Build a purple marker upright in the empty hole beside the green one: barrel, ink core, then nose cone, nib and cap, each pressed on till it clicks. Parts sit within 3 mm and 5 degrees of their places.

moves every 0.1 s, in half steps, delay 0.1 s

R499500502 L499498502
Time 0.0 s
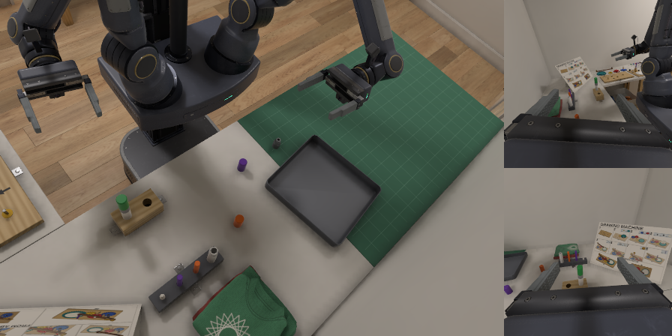C560 R434660361550519415415492448110e447586427 L566652389416511446449522583110e580603475

B495501501
B483504504
L496498505 B468508508
B455511512
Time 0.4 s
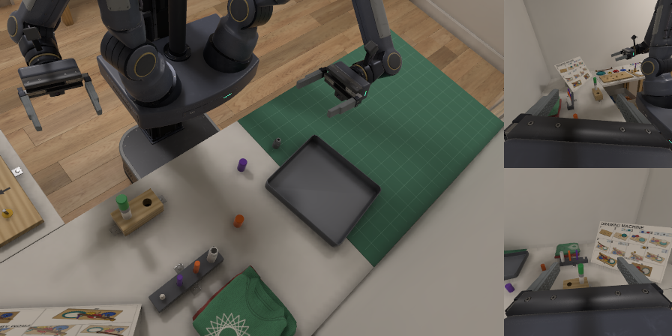C560 R433661364551519416415492447110e446586429 L565653393417511446449522583110e579603479

B448513514
B448513514
B454512512
B466509509
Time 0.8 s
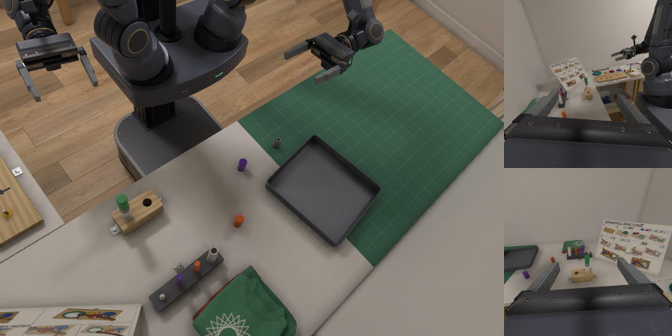C560 R427660383554519418417492444110e438586447 L558652417419511442446522581110e569603501

R501500496 B481505505
hold
hold
hold
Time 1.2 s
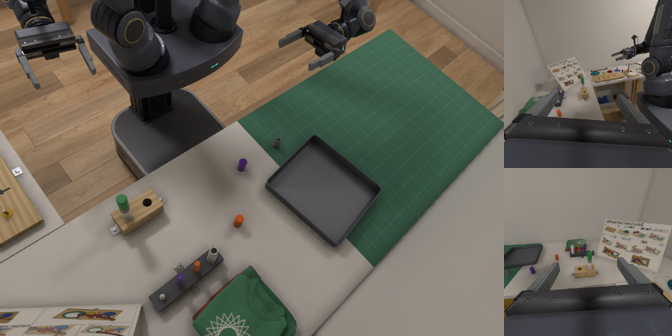C560 R425660388555519419418492443110e435586455 L556652424420511441444522580110e565603512

hold
hold
hold
hold
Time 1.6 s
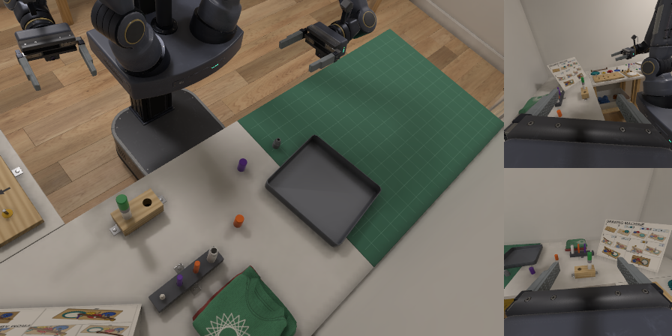C560 R426660388555519419418492443110e435586455 L556652424420511441445522580110e565603511

hold
R498502499502500501500
R498512493506498500500
R499522483512496502500
R501534473518494504500
R501544465521494505500
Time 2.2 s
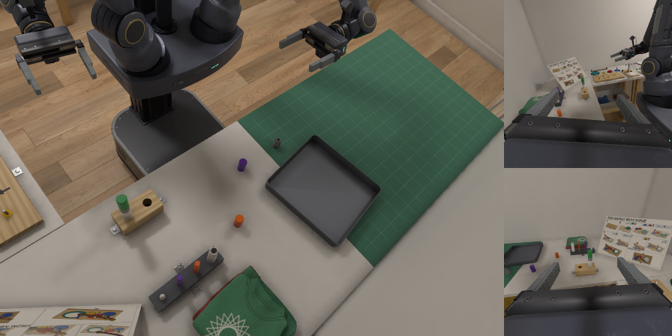C560 R426663386556523420419494442110e433586454 L556652424420511441445522580110e565603511

R505554455525494508500
R510560446527492509500
R515564437528492512500
R524566428527494513500
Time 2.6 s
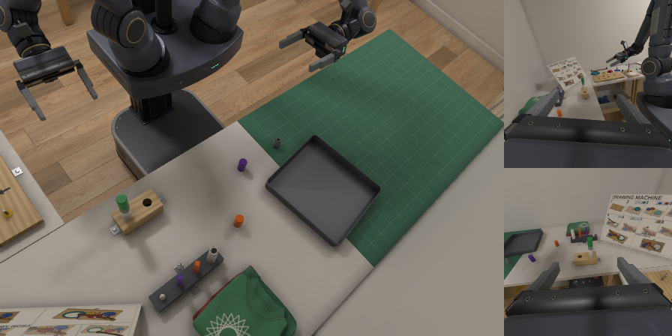C560 R427674376558540429423501437110e427587447 L556652424420511441444522580110e565603511

R536564419526494517500
R548560413521496518500
R566554406518498517500
R583544406514500515500
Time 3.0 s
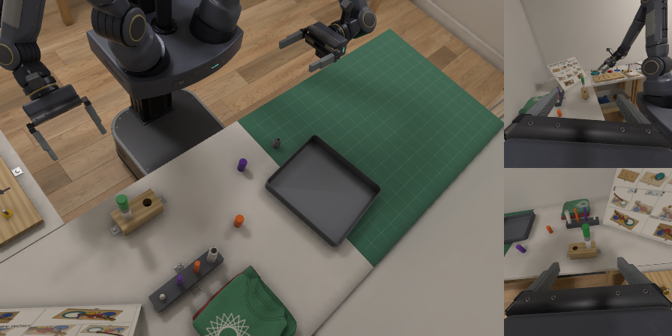C560 R435688359556558441426504433110e420590436 L556652424420511441444522580110e565603511

R602530406508502513500
R620518408505504510500e491530427
R631506418502508507500e495534429
R638494430499510502500e503534429
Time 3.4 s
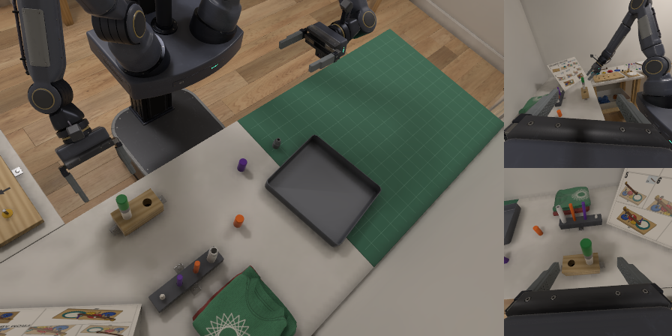C560 R456696339550568446425502434110e417596420 L556652424420511441444522580110e565603511

R636482447496512499500e514532435
R629474461495514496500e518532441
R619470473495514496500e520530448
R602466480495516496500e522528455
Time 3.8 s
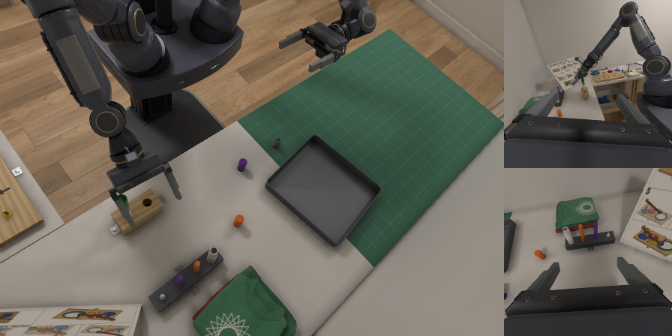C560 R484694327545567441420502440110e419603407 L556652424420511441444522580110e565603512

R578466488494514498500e520522465
R564468492494514498500e520518471
R550470496494512498500e519516475
R540476499494510498500e517514480
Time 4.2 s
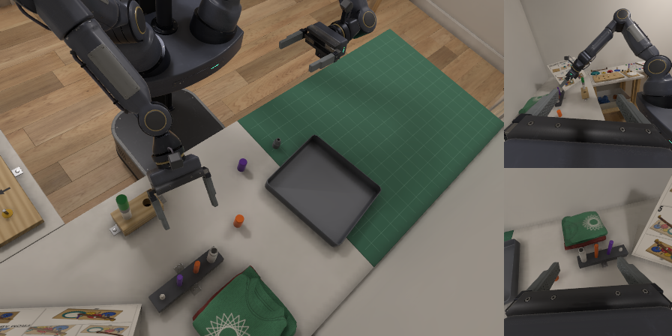C560 R502687324539564434414501449110e424608399 L556652424420511441444522580110e565603512

R527478501494508500500e513510486
R518486502
R508490501498502499500
hold
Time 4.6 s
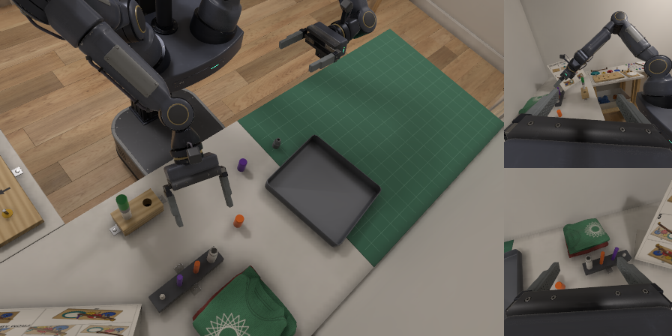C560 R509683323536562430411500454110e426609396 L556652424420511441445522580110e565603512

R499498502
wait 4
R497498503
hold
hold
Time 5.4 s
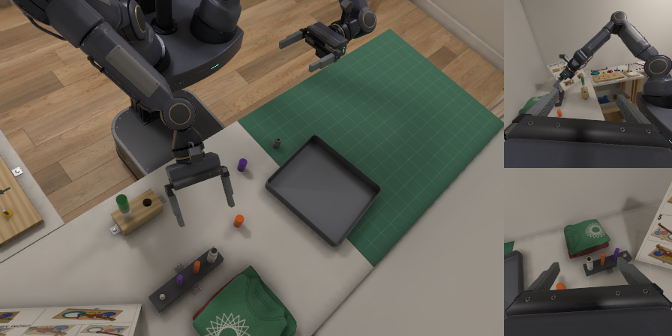C560 R509683323536562430411500455110e427609396 L556652424420511441445522580110e565603512

hold
R503508497500500500460
R506520489500500500460
R509540480500500500460
R513552473
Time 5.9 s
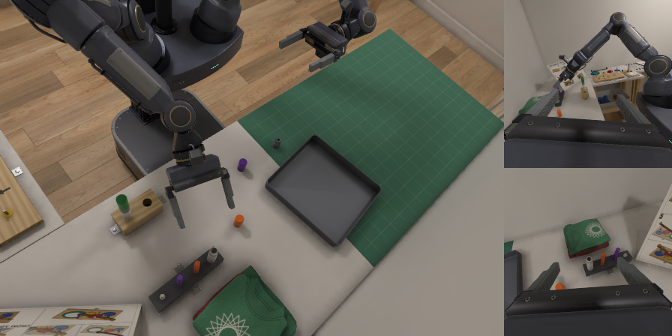C560 R510685322536562430411500455110e427611394 L556652424420511441445522580110e565603512

R515560469500500500460
R515564467500500500460
R515562467498500499464
R515562467
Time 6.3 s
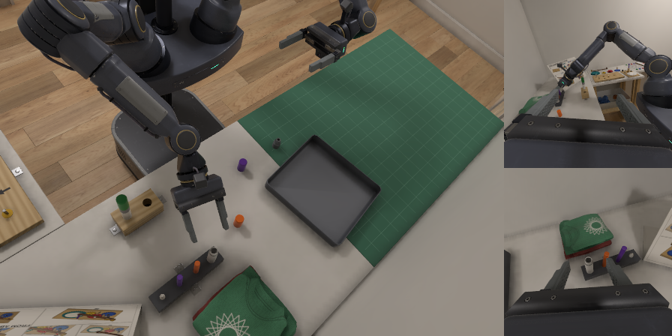C560 R513698315535562430411500455062e431621385 L556652424420511441444522580110e565603512

R515560467
R514556471500502500491
R511542479
R507528485
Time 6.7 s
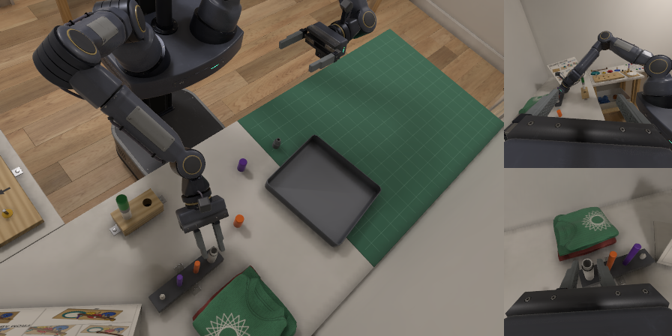C560 R517711308535562430411500455031e436632377 L556652424420511441444522580110e565603512

R503514492
hold
hold
R499498504501500498469
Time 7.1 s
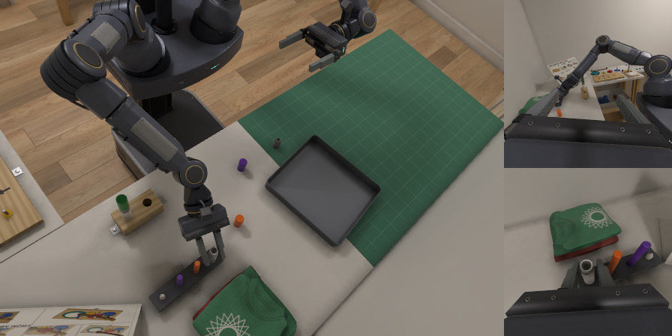C560 R518715306535562429411500455031e438636376 L556652424420511441445522580110e565603512

hold
R499498502
hold
hold
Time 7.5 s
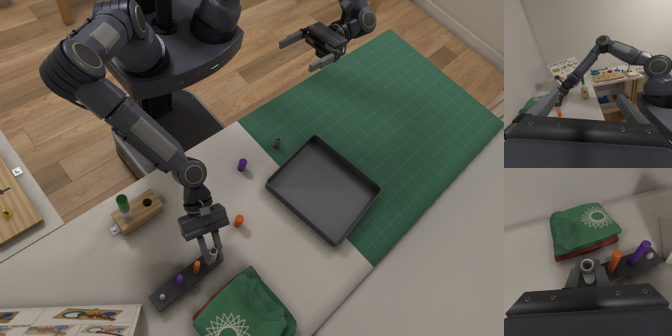C560 R518715306535562430411500455022e437636376 L556652424420511441445522580110e565603512

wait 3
R499488502
R499476502
R499462502
R496454505
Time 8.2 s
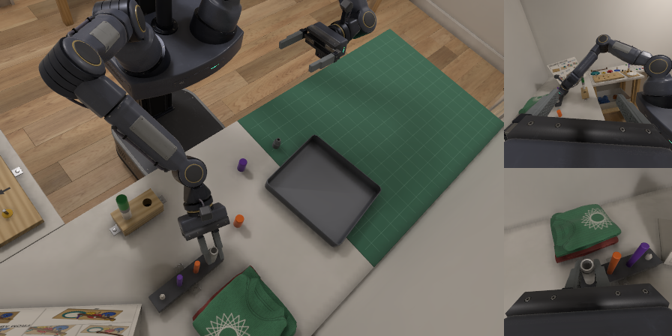C560 R518713306535562430410501455022e437635376 L556652424420511441445522580110e565603512

R476458521
R451468538500502500500e458464524
R428476551500504500500e441462531
R416484560500504500500
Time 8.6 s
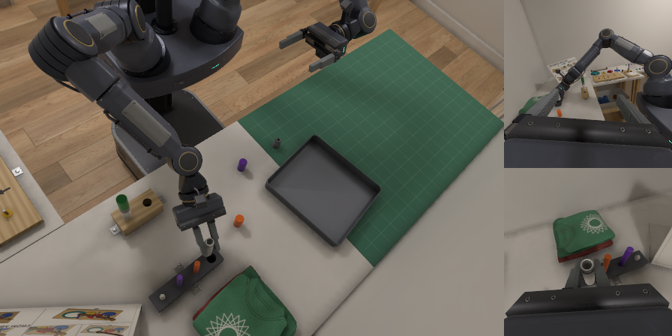C560 R513705310535562429410500456022e432627381 L556652424420511441445522580110e565603512

R412486565500504500500
R412486567500506500500
R412488567
R412488565500504500500
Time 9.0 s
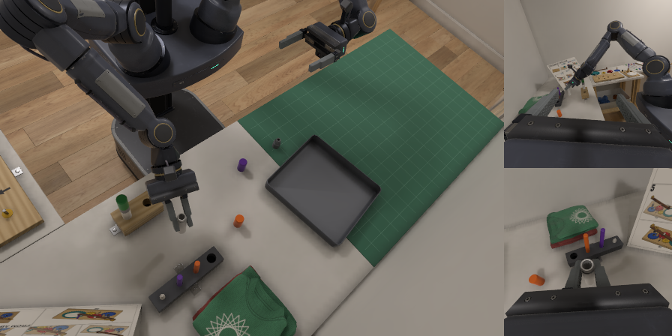C560 R494702323533561428409500459022e419617391 L556652424420511441445522580110e565603512

R412488565500506500500
R421490560
R443504544500504500500
R468516525
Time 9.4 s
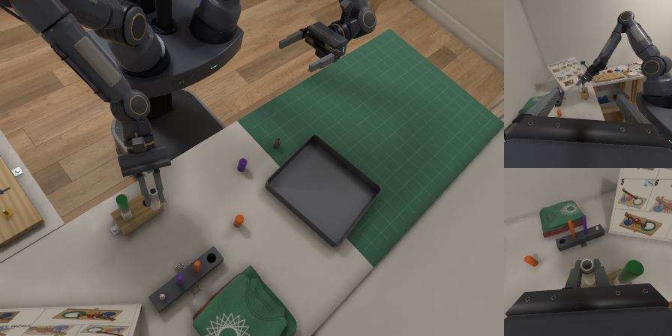C560 R477700337530561427408500462022e410608405 L556652424420511441445522580110e565603511

R489518509
R495510503
hold
hold
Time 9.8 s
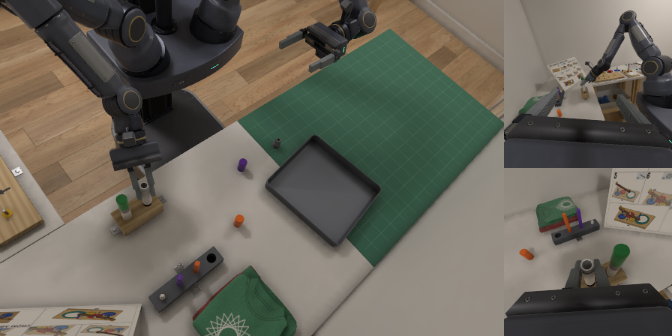C560 R472703340530561427407501463022e407609405 L556652424420511441445522580110e565603511

R499500502
hold
R499500502
R499506504499500502500
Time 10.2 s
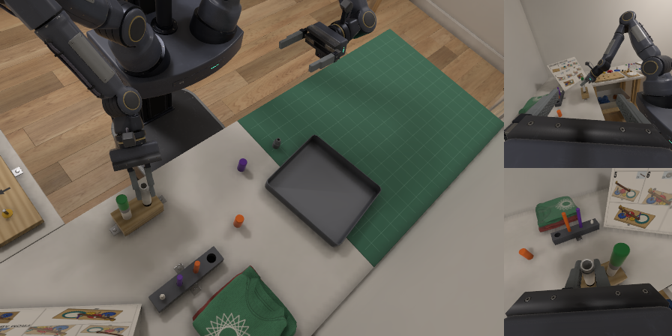C560 R472703340530561427407501463022e407609405 L556652424420511441445522580110e565603511

R499514504
R499522504
R501526503
R499534502
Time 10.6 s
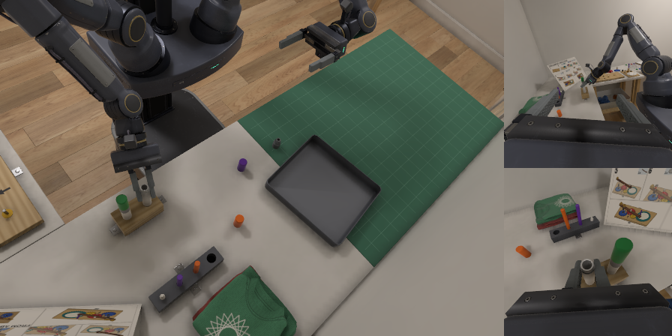C560 R472707340529561427407500463022e406612402 L556652424420511441445522580110e565603512

R499540502
R499536502
R499524502
R499512502
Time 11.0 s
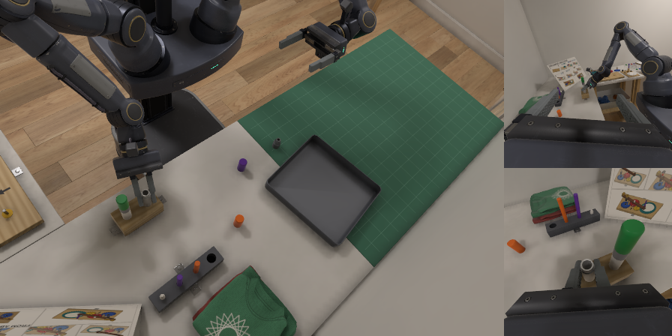C560 R472715340529561427407500463022e404620395 L556652424420511441445522580110e565603512

hold
hold
hold
R499498502
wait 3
R499498502500500500515
hold
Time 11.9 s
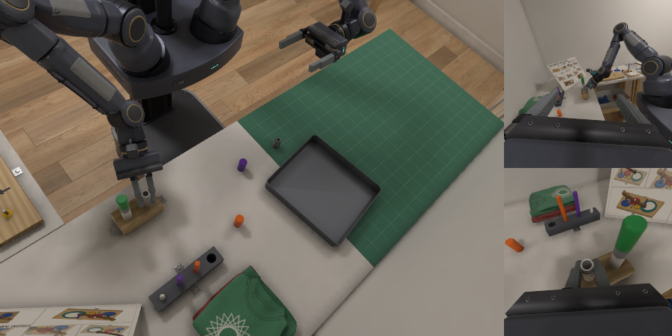C560 R472715340529561427407500463022e404621394 L556652424420511441445522580110e565603512

hold
hold
hold
hold
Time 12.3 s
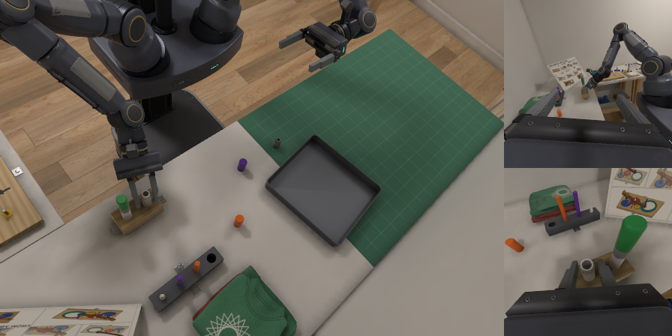C560 R472715340529562427407500463037e404621394 L556652424420511441445522580110e565603512

R499496502
R499488502
R499476502
R499462502
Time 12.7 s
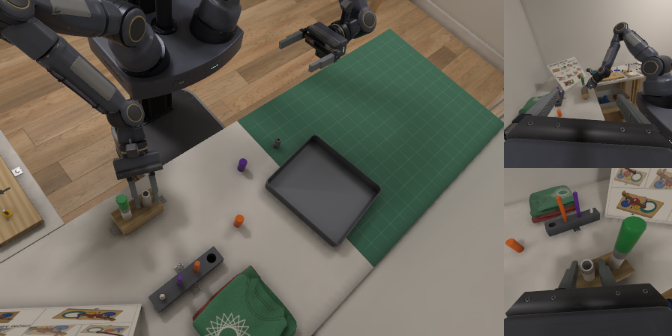C560 R472714340529562427407500463037e404620395 L556652424420511441445522580110e565603512

R503450499
R506436489
R516432472
R534440444
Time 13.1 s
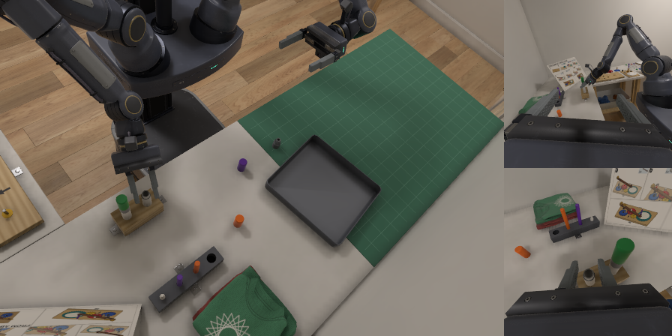C560 R473705339529562427407500463037e407611403 L556652424420511441445522580110e565603512

R545452422500500500495
R550464414
R551468412
R552472408
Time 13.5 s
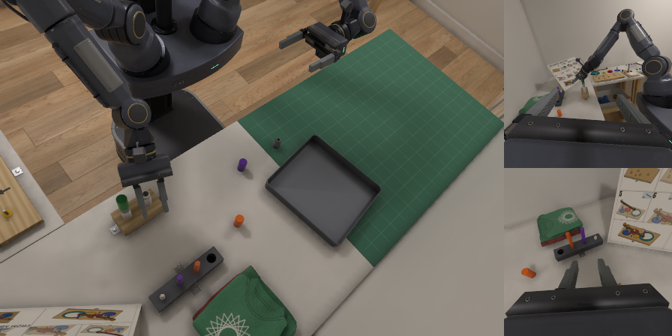C560 R482694324529562427407500463037e416608402 L556652424420511441444522580110e565603511

R547484410
R543508417
R535528427e529558440
R521536450
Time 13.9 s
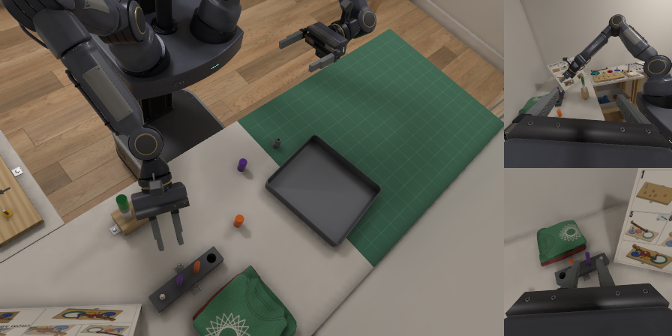C560 R492692305529562427407500463032e425614392 L556652424420511441444522580110e565603512

R510530472
R504516489
R501508498
hold
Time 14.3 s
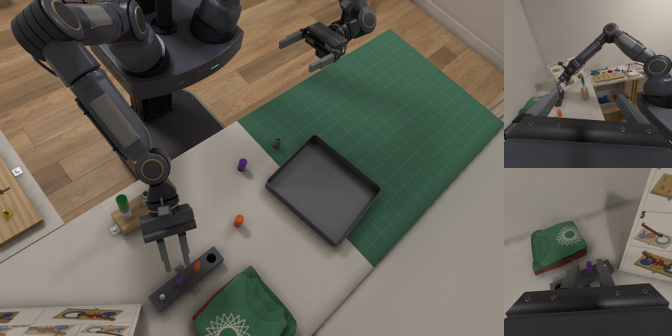C560 R496698297529562427407500463032e428622385 L556652424420511441444522580110e565603512

R497500501
hold
hold
R501504498
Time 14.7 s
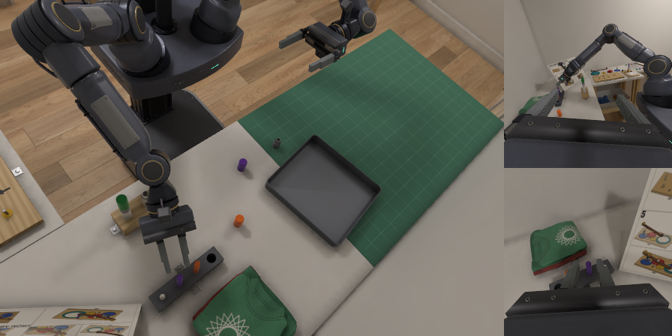C560 R496698297529562427407500463032e428622384 L556652424420511441445522580110e565603512

R503512492
R506522487
R508526484500500500489
R505524485
